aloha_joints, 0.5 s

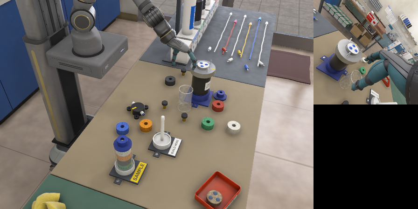R joints -28 15 -40 116 55 13 -51, 536 -51 190, 12 -1 -99, 99 -10 12, 75, tips 13 -5 105, 18 83 106, 3 83 105. Torso joints 520. Base. Camera 783 -994 830, -27 70 -66, 93 37 1
[-0.488, 0.265, -0.694, 2.030, 0.962, 0.228, -0.896, 0.93, 0.013, -0.005, 0.105, 0.018, 0.083, 0.106, 0.003, 0.083, 0.105, 0.520, 0.000, 0.000, 0.000]

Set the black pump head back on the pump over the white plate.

[-1.181, 0.861, -1.459, 2.249, 0.950, 0.314, 0.248, 0.93, 0.013, -0.004, 0.105, 0.018, 0.083, 0.106, 0.003, 0.083, 0.105, 0.520, 0.000, 0.000, 0.000]
